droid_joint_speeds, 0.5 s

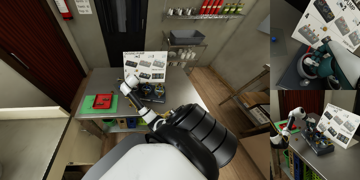R joints 10 14 103 -18 -84 47, 466 -387 98, 6 -7 -100, 65 -75 9, 11, tips 15 34 123, 23 60 125, 6 60 124, -10 43 56, -22 42 51. Torso joints 444. Base. Head -40 50. Camera 50 -54 682, 49 -41 -77, -64 -77 0

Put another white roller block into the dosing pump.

[0.00, 0.01, -0.02, 0.01, 0.00, 0.02, 1.00, 0.000, 0.000, 0.000, 0.000, 0.000, 0.000, 0.000, 0.000, 0.000, 0.000, 0.000, 0.000, 0.000, 0.000, 0.000, 0.000, 0.000, 0.000, 0.000, 0.00, 0.00]
